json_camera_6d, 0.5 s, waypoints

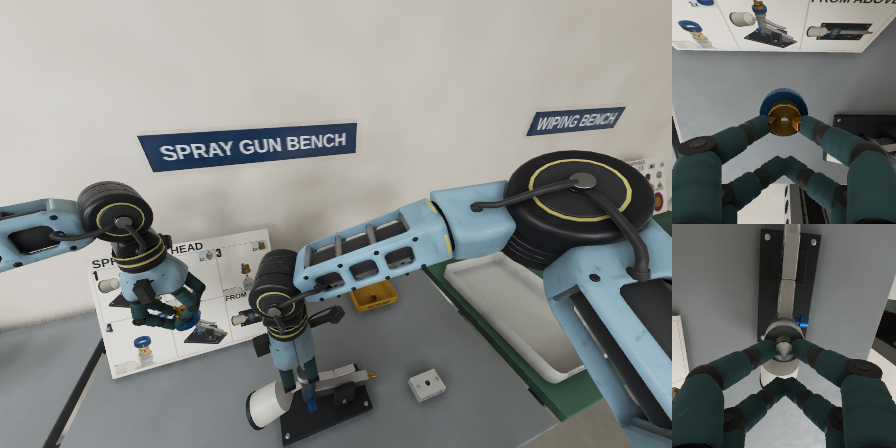R -71 261 418, 0 84 54, 41 50 -76, 10, tips 18 -13 130, 19 13 131, -19 5 130, -19 -4 130. L -290 168 425, 0 84 54, 95 -17 27, 18, tips 19 17 130, 19 -17 130, -19 -4 125, -19 5 125. Base. Camera 633, 0 -84 -54
{"right": {"position": [-0.071, 0.261, 0.418], "rotation": [0.911, -0.224, 0.346, 0.413, 0.496, -0.764], "gripper": 0.010, "thumb": [0.018, -0.013, 0.130], "index": [0.019, 0.013, 0.131], "middle": [-0.019, 0.005, 0.130], "ring": [-0.019, -0.004, 0.130]}, "left": {"position": [-0.290, 0.168, 0.425], "rotation": [-0.319, -0.514, 0.796, 0.948, -0.175, 0.267], "gripper": 0.018, "thumb": [0.019, 0.017, 0.130], "index": [0.019, -0.017, 0.130], "middle": [-0.019, -0.004, 0.125], "ring": [-0.019, 0.005, 0.125]}, "base": [0.000, 0.000, 0.000]}

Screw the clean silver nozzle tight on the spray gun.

{"right": {"position": [-0.068, 0.250, 0.435], "rotation": [0.681, 0.405, -0.610, -0.732, 0.373, -0.570], "gripper": 0.000, "thumb": [0.018, 0.017, 0.110], "index": [0.019, -0.031, 0.094], "middle": [-0.019, -0.035, 0.092], "ring": [-0.019, 0.036, 0.091]}, "left": {"position": [-0.290, 0.168, 0.425], "rotation": [-0.319, -0.515, 0.796, 0.948, -0.175, 0.267], "gripper": 0.003, "thumb": [0.019, -0.014, 0.114], "index": [0.018, 0.028, 0.092], "middle": [-0.019, 0.025, 0.102], "ring": [-0.019, -0.025, 0.101]}, "base": [0.000, 0.000, 0.000]}
